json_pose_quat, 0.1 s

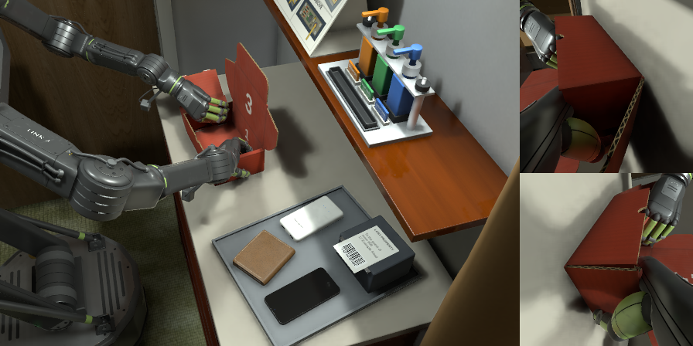R 589 -156 822, 63 10 -77, -14 99 2, 8, tips 16 34 123, 21 57 124, 4 57 124, -13 56 121, -27 56 109. L 577 46 832, 81 7 -59, -9 100 0, 0, tips 16 -36 125, 21 -49 125, 4 -50 124, -13 -49 121, -27 -50 109. Base. Camera 350 -1050 1781, 21 66 -72, 96 -29 1
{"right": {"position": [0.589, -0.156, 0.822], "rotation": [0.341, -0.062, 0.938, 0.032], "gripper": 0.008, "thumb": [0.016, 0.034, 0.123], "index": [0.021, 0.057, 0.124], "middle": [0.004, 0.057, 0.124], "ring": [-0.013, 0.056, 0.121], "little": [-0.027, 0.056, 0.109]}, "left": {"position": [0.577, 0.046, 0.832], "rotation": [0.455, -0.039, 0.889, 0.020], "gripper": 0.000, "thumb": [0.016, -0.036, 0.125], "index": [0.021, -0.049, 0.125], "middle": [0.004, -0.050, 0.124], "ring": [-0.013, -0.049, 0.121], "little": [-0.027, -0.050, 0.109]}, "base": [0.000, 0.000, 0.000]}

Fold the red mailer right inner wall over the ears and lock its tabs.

{"right": {"position": [0.592, -0.158, 0.820], "rotation": [0.344, -0.050, 0.936, 0.061], "gripper": 0.000, "thumb": [0.019, 0.063, 0.110], "index": [0.020, 0.041, 0.118], "middle": [0.004, 0.052, 0.122], "ring": [-0.012, 0.053, 0.120], "little": [-0.027, 0.055, 0.109]}, "left": {"position": [0.576, 0.048, 0.825], "rotation": [0.452, -0.038, 0.891, 0.021], "thumb": [0.021, -0.052, 0.119], "index": [0.020, -0.044, 0.123], "middle": [0.004, -0.048, 0.123], "ring": [-0.012, -0.046, 0.121]}}
